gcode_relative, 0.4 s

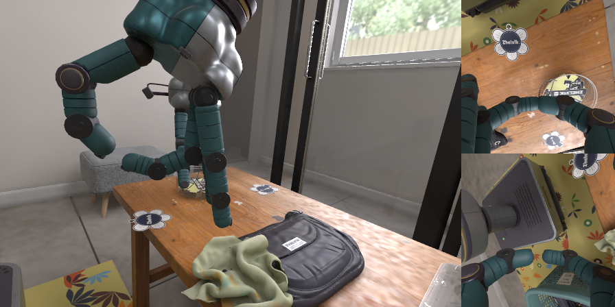R 449 -188 204, -48 23 -85, 77 -36 -53, 14, tips 0 -23 208, 37 164 207, 0 20 210, -37 164 207. L 696 19 122, 1 1 -100, 37 93 2, 0, tips 0 13 206, 37 -133 230, 0 -9 209, -37 -125 232. Camera 364 -522 299, 64 73 -23, 76 -64 8

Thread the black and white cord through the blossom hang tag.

T1 G91 G1 X-0.7 Y-14.8 Z5.4 A0.0 B0.0 C0.0 S14.5
T2 G91 G1 X-43.1 Y-13.9 Z-23.3 A-0.1 B0.2 C1.9 S0.5
